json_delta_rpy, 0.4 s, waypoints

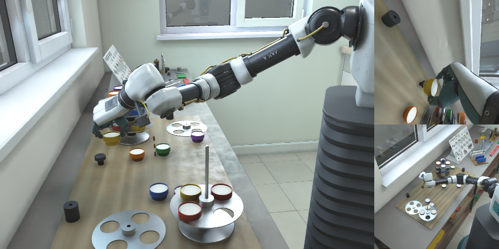R 356 -710 143, -45 -32 -83, 57 -82 0, 29, tips 15 15 124, 15 74 125, 6 44 64, -10 41 57, -21 41 52. Base. Camera 1055 -165 504, -85 -37 -36, -40 92 -1

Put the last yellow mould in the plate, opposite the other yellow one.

{"arm": {"position": {"x": 73.9, "y": 99.8, "z": 17.1}, "rotation": {"roll": 0.7, "pitch": -0.8, "yaw": 5.8}, "grip": 0.15, "thumb": {"thumb_x": 0.9, "thumb_y": 16.7, "thumb_z": -2.8}, "index": {"index_x": 2.3, "index_y": -15.5, "index_z": -2.8}, "middle": {"middle_x": 0.0, "middle_y": 0.7, "middle_z": -1.2}, "ring": {"ring_x": -0.8, "ring_y": 0.6, "ring_z": -0.5}, "little": {"little_x": 0.1, "little_y": 0.6, "little_z": -1.3}}, "base": {"forward": 0.1, "left": 0.1, "turn_left": 0.0}}
